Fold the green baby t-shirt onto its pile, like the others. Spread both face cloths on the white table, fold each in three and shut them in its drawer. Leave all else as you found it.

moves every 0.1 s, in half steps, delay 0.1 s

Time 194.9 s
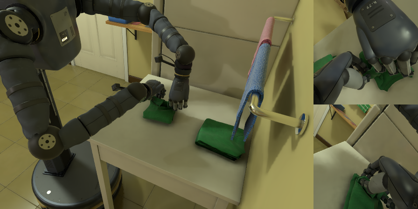C538 R500643444521591535533460586002t517541623i521559626m504558625r488553622l472554609e427618352 L524644435511592538526460588002t515458622i521441625m505441624r488445622l472443609e491571504

hold
hold
L500500500
hold
R503502505502500498500 L501502504504500499500
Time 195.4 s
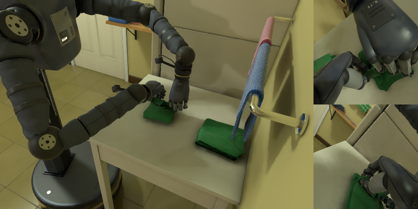C538 R500644445521591535532459585002t517541623i521559626m504558625r488553622l472554609e427618353 L524644435511592539526460588002t515458622i521441624m505441624r488445622l472443609e491572504

R505502509506500499500t500512496 L503502509509500497500
R504502511507498497500t500509497i500491497m500496499 L505502509509500497500
R505502509507498497500t500508498 L505502509507500497500t501489496i500508498
R503504509507500497500t499505498i500493497m500497499r500501500l500501500 L502502510507500497500t501491497i500507498
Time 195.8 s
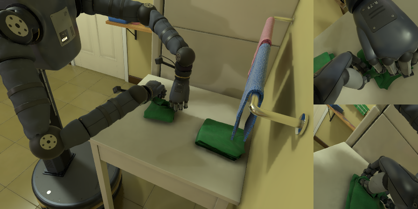C538 R501645447523589540531455584003t517540623i521559626m504558625r488553622l472554609e427620354 L525645437513589544525454585002t515459622i521441625m505441624r488445622l472443609e491571503

R502502510507500497500t499498500i500499498m501501499r500506500l500506500 L502500510506500499500t501492497
R502500510506500499500t499493501i500502499m501502500r500508500l500507500 L503500509506500499500t501495499i499504499m500501500r500498500l500499500
R503500509504500499500t499492501i500504500m500504500r500508500l500507500 L503500509506500499500t500504501i500499500m499498501r500495500l500495500
R503500509505500497500t499491501i499505500m500504500r500506500l500506500 L503500509506500499500t500509502i500496501m499497501r500493500l500493500
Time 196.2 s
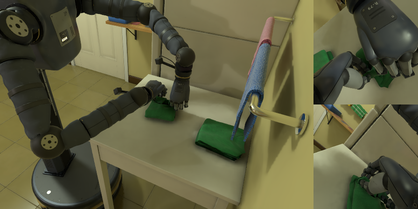C538 R502645449524587543530451582008t516536624i521559625m504560625r488559622l472560609e426621355 L525645439514587547525451583003t515459623i521441625m505440625r488444622l472442609e491571502

R503500509505500497500i499505500m500504500r500505500l500506500 L503500509505500497500t500510501i500495500m500496500r500493500l500493500
R503500509504500499500i500503500m500503500 L503500507505500497500t500510501i500494500m500496500r500494500l500494500
R503500507504498499500t500497500i500503500m500503500r500504500l500504500 L503500507504500499500t500505500i500497500m500498500r500497500l500497500
R501500504504498499500 L501500504504500499500t500504500i500497500m500497500r500497500l500497500
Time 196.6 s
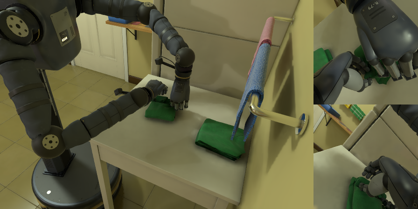C538 R503645451525585547529448580021t515529624i521565625m504564625r488565622l472567609e426622357 L526645441515585551524447581020t515471624i521436625m504436625r488435622l472433609e491570502

R501498504504500499500i500502500m500502500l500502500 L501498504504500499500i500498500r500497500l500497500
R501492504 L502490502m500498500
R502484502502500498500t500498500i500502500m500502500r500501500l500502500 L502484502502500500500t500502500i500498500m500498500r500498500
R502476502502500498500 L501478504502500500500
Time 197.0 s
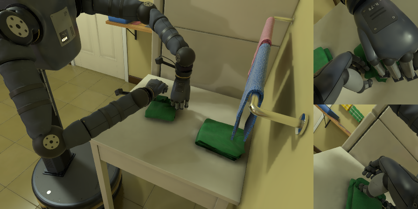C538 R503643451526583549528445579024t515527624i521567625m504567625r488567622l472569609e426622358 L527643442516583553524445580024t515473624i521434625m504433625r488433622l472431609e491569501

R500474502m500502500r500502500 L500474502t500502500i500498500m500498500r500499500l500499500
R500474500l500501500 L500474500
R498474498498500502500t500499500i500501500l500501500 L498474498498500500500t500502500i500498500m500498500r500498500l500498500e504480503
R497472491495500503500m500501500l500501500e513484484 L497472493496500501500t500501500m500499500
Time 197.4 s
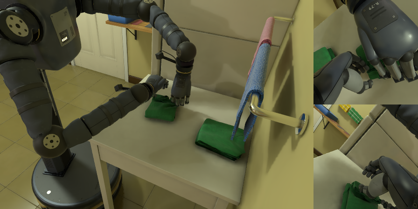C538 R503638451526584548528446579027t515526624i521568625m504568625r488569622l473571609e428621356 L526638442516583553523445580028t515475624i521432625m504431625r487431622l472430609e491566502

R496470489493500503500t500498500i500502500m500502500r500501500l500502500 L494470489493500503500t500502500m500499500l500498500
R492468485494500501500 L492470485493500503500t500501500m500499500
R490474484494500501500m500501500 L491474482494500501500
R496482489 L494482487
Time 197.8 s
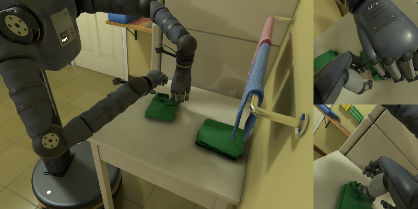C538 R502631448525586544529450581031t515524624i521570625m504570625r488570622l473572609e429617352 L525631439515586549524449583030t515476624i521431625m504430625r487430622l472428609e491562503

R499494496 L499494496
R500500500500500502500
hold
hold
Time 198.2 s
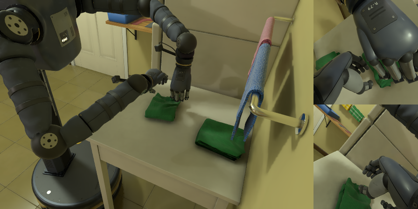C538 R502631448524587544530450582031t515524624i521570625m504570625r488570622l473573609e430616352 L525631438515586548524449583031t515476624i521431625m504430625r487430622l472428609e491562503

hold
hold
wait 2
R491494491500502500500 L500498500
R485490479500504500500 L500496500i500499500r500499500
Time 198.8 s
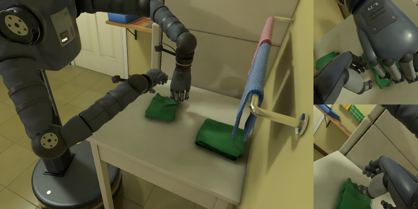C538 R501630448524587544530450582031t515524624i521570625m504570625r488570622l473573609e429616351 L525631438515586548524449583031t515476624i521431625m504430625r487430622l472428609e491562503

R480490471500504502500 L500494498498500502500
R479488468500506502500
R479486466500506502500 L500496498
R477486464500506502500 L498496498t500501500m500499500l500499500
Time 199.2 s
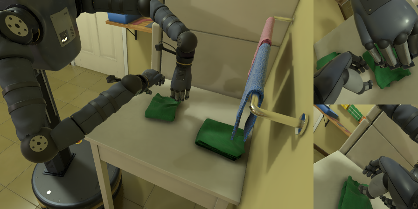C538 R497628441525587543534451580031t515524624i521570625m504570625r488570622l473573609e423613345 L525630438514587548525450583031t515476624i521430625m504430625r487429622l472428609e491562503

R474488459497506504500 L497496495498500500500
R473486453497508504500 L497496495
R473488451499508504500 L497496495
R474488449499510504500t500499500i500501500r500501500l500501500 L495496493t500501500i500499500m500499500r500499500l501499500
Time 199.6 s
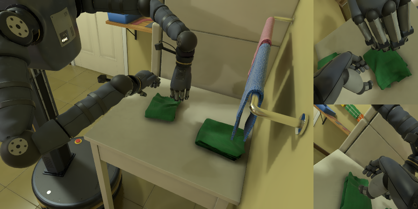C538 R492625431525588540539453579031t515524624i521570625m504570625r488570622l473573609e415608337 L524629437514587547525451584032t515477624i521430625m504429625r487429622l472427609e491562503

R472490447497512506500 L495498491498500502500
R474490445497514506500t500498500m500501500r500502500 L494500489t500502500i500498500m500498500r500498500l500498500
R477492442495516505500 L488500486496502501500m500499500
R477492440495518505500i500501500m500502500l500501500 L485500481496504501500t500503500i500498500m500498500r500498500l500498500
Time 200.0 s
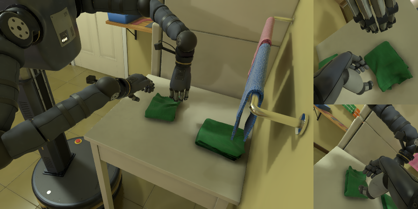C538 R487623421526589537547455576032t514523624i521571625m504570625r488571622l473573609e407601331 L523629435513588546525452584034t515478624i521429625m504428625r487428622l473426609e491562502

R477492438497518506500m500501500 L483500479496504501500
R479492438497516506500t501499500i500501500m500501500r500501500l500501500 L479498477496504499500t500502500i500498500m500498500r500498500l500498500
R483494439495516505500l500501500 L479498479496504499500
R483494441495516505500t500498500i500501500m500501500r500502499l500501500 L479500480498504502500t501502500i500498500m500498500r500498500l500498500
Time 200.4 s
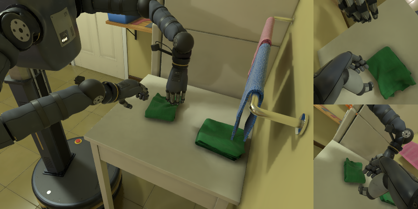C538 R481621405527592530560460569035t515522624i521572625m504572625r488572622l473574609e393582322 L519629430514589542528455585039t514480624i521426625m504426625r487426622l472424609e491563500

R485496441495516507500m500501500l500501500 L478500482498504502500m500499500
R487496443495516507500i500502500m500502500r500501500l500502500 L478500482496504501500m500499500l500498500
R488496446495516505500m500501500 L480504485496502501500t500501500i500499500l500499500
R490496448495516505500t500499500m500501500r500501500 L480506487496502501500t500501500m500499500r500499500l500499500
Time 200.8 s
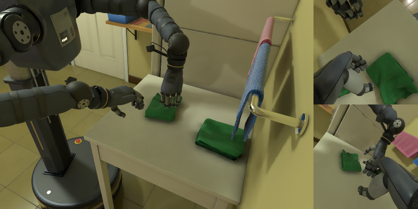C538 R478620392526594523570465563038t515520624i521573625m504574625r488574622l473576609e387562320 L514629425515591540531458585042t515482624i521425625m504424625r487424622l472422609e491563499

R492498450495514507500 L479506489496504501500
R495498453495514505500t500499500i500501500m500501500r500501500l500501500 L479506491495504503500t500501500i500499500m500499500r500499500l500499500
R497498455495512505500 L481506491496502501500
R496498459497510506500t500499500m500501500r500501500 L483506493496502501500t500501500r500499500e502498500
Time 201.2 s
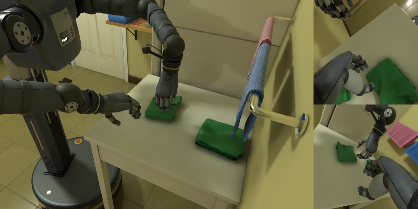C538 R477620382524595518577470556039t515520624i521574625m504574625r488575621l473577609e385551320 L510630423514592537534460585044t515483624i521424625m504424625r487423622l472421609e491565499

R497498465497510504500 L483506493
R496498471497508504500 L485504494498502502500
R499498484498506502500
R501500494
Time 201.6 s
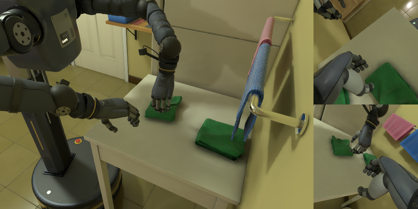C538 R476619374522596514582474551041t515519624i521575625m504575625r488576621l473577609e383544322 L507631421514593535535463586045t515483624i521423625m504423625r487423622l472421609e491565499

hold
hold
L498508502i500499500m500499500l500499500
L495514505498498500500t500501500r500499500
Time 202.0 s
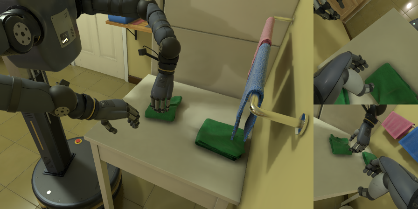C538 R476619373522596514582474550041t515519624i521575625m504575625r488576621l473577609e383543322 L506632421514593534535463586045t515483624i521423625m504423625r487423622l472421609e491565500

L495520507
L497522508t500502500i500499500m500499500r500498500l500499500
L497526508500498500500t500501500
L497528508498496500500t500501500i500498500m500499500l500499500
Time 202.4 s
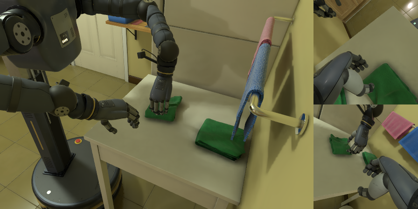C538 R476619374522596514582474550041t515519624i521575625m504575625r488576621l473577609e383543322 L506636423513593534534464587047t515484624i521422625m504422625r487421622l472420609e491568501

L496530510t500501500l500499500
L498530510498498502500
L496532510498498502500
L498530510496498501500
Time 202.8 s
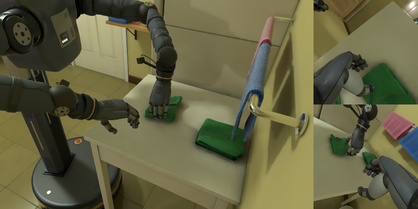C538 R476619374522596514582474550041t515519624i521575625m504575625r488576621l473577609e383543322 L505643424512594533533465588049t515485624i521421625m504421625r487421622l472419609e491572504

L499526508
L499524506498500502500e497510506
L499522504e498504502
L499518504498500500500e499506504
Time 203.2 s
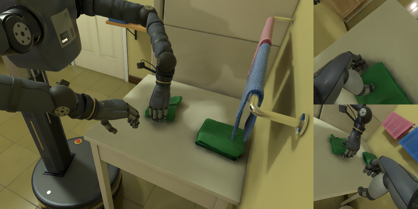C538 R476619374522597514582474550041t515519624i521575625m504575625r488576621l473577609e383542322 L505649426511595531532467589049t515485624i521421625m504421625r487421622l472419609e491574505

L499510504498500500500
hold
hold
hold
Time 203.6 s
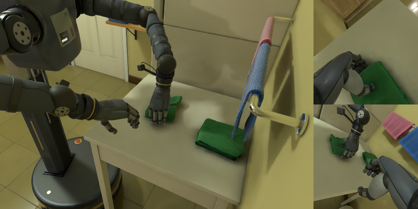C538 R476619374522596514582474550041t515519624i521575625m504575625r488576621l473577609e383543322 L505651426511595530532468589049t515485624i521421625m504421625r487421622l472419609e491575506

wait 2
L500500500
hold
L500502500
L500504500
L500506500
L500504502
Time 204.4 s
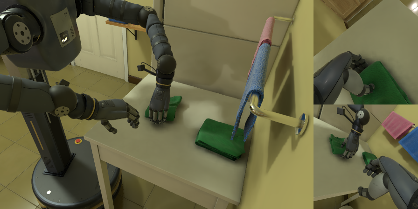C538 R476619373522596514582474550041t515519624i521575625m504575625r488576621l473577609e383543322 L505651426511595530532468589049t515485624i521421625m504421625r487421622l472419609e491576506

hold
Li500499501
L502504502
hold
Lt500496500i500501500m500501500r500506500l500506500
L501506504t501492500i500504500m500502500
Lt501487498i500506499m500504499r500506500l500506500
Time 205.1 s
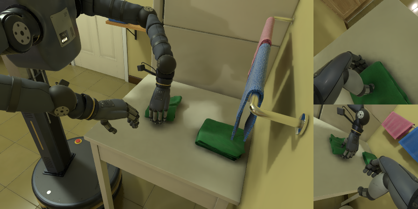C538 R476619373522596514582474550041t515519624i521575625m504575625r488576621l473577609e383543322 L505651426511595529533469589047t515484624i521422625m504422625r487423622l472422609e491576506

L501506504t501482497i500510499m500506499r500504500l500503500
Lt501483497i500510499m500507499r500504500l500504500
L502502502i500508499r500504500l500504500
L500502502t500495499m500505500r500505500l501506500
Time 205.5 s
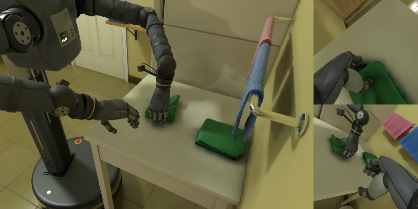C538 R476619374522596514582474550041t515519624i521575625m504575625r488576621l473577609e383543322 L505652427511595530532468589024t516468622i521431625m504427624r487428622l472426609e490576506

L500502502t499501501r500506500l501506500
Lt499503501i500501500
L500502500t499504502i500500501r500504499l500503500
Lt499504501l500502500
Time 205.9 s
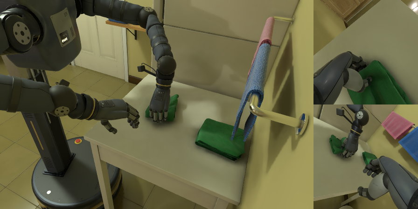C538 R476619374522596514582474550041t515519624i521575625m504575625r488576621l473577609e383543322 L505652427511595530532468589018t516467622i521435624m504432624r487435622l473433609e490576506

L500502502m500501501r500502500l500502500
L502504502r500502500l500502500
Lt500502500
Li500499500r500501500
Lt500504501i500497500m500498500r500496500l500496500
Lt500505501i500495501m500496500r500492500l500492500
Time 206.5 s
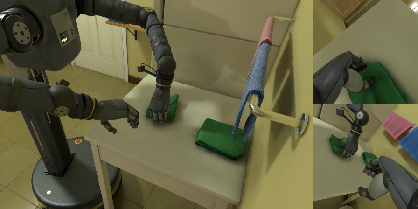C538 R476619373522596514582474550041t515519624i521575625m504575625r488576621l473577609e383543322 L505652427511595530533468589022t515471623i521435625m504434625r487438622l473436609e490577506

Lt500506501i500494501r500491500l500491500
Li500493501m500495501
R500500500 Lt500504500i500493501r500498500
Li500492501m500496501
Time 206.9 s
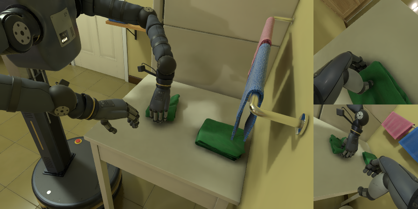C538 R476619374522596514582474550041t515519624i521575625m504575625r488576621l473577609e383543322 L505652427511595530532468589030t515477624i521433625m504431625r487428622l473427609e490576506

Li500492501m500496501
Lt500495500i500498501m500499501r500507500l500507500
Lt500489498i500502500m500501500
L500504502t501483496i500506499m500503499
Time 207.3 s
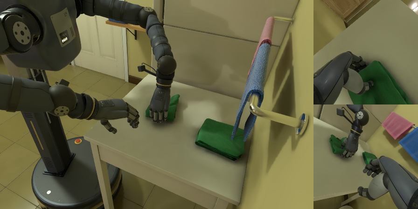C538 R476619374522596514582474550041t515519624i521575625m504575625r488576621l473577609e383543322 L505652427511595530532468589030t515476624i521433625m504431625r487432622l472430609e490576506

L500504502t501484496i500506499m500504499
Lt501487496i500506498m500504499r500502500l500501500
L500502502t501491498i500505499l500502500
L500504502t500495499m500502500r500503500l500503500
